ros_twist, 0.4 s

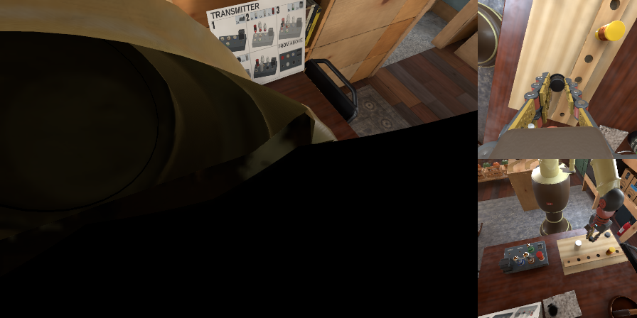R 626 340 166, 0 0 -100, 76 64 0, 25. Camera 381 184 707, 42 -17 -89, -19 -98 10

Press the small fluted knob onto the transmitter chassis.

twist: {linear: {x: 0.021, y: -0.109, z: 0.015}, angular: {x: -0.01, y: 0.01, z: -0.70}}
gripper: {position: 0.000}
